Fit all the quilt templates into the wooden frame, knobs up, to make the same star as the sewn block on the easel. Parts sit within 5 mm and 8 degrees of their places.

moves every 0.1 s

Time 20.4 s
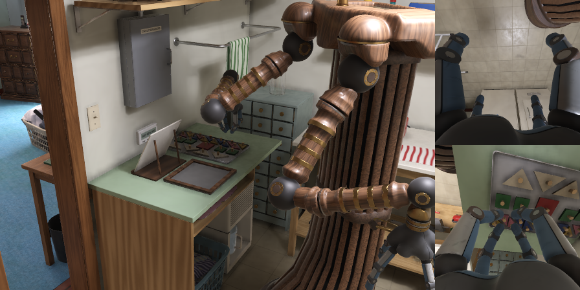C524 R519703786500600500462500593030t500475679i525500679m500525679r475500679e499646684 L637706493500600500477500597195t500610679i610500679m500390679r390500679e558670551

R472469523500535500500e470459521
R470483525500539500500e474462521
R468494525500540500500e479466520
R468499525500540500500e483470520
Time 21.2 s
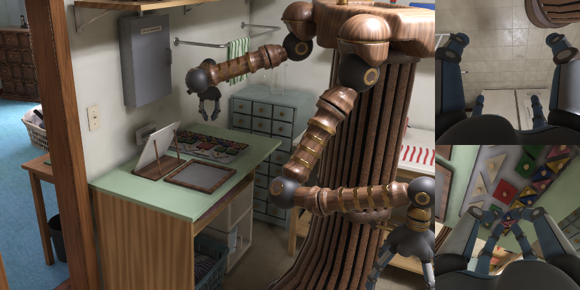C524 R492695808501600499573500569030t500475679i525500679m500525679r475500679e483618704 L637706493500600500477500597195t500610679i610500679m500390679r390500679e558670551

R469501524501539501500
R470501523501539501500
R471501522501537501500
R473501521501534501500
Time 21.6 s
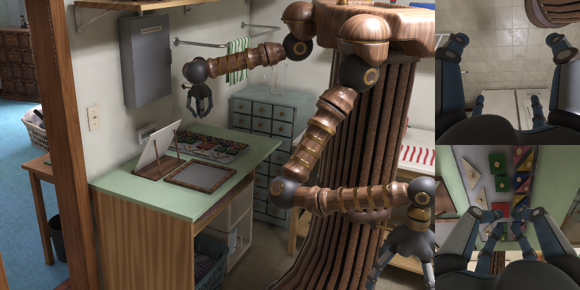C524 R480695817501600499597499524030t500475679i525500679m500525679r475500679e481611715 L637706494500600500477500597195t500610679i610500679m500390679r390500679e558670551

R479501516501526501500
R488501509501516501500
R496501503500507501500
R500501500500502501500
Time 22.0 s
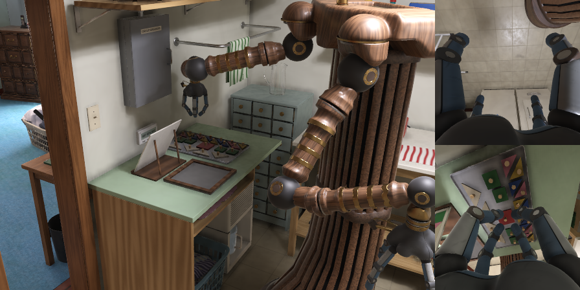C524 R473695822500600500600500497030t500475679i525500679m500525679r475500679e481609720 L637706494500600500477500597195t500610679i610500679m500390679r390500679e558670551

R501501500
hold
hold
R500500499500499500500
R499502499500498500500
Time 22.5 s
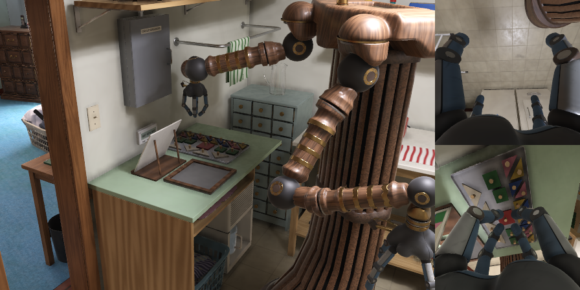C524 R473696822500600500600500497030t500475679i525500679m500525679r475500679e481609720 L637706494500600500477500597195t500610679i610500679m500390679r390500679e558670551

R497508499500495500500
R495515498500493500500
R493526498500492500500
R492534498500491500500
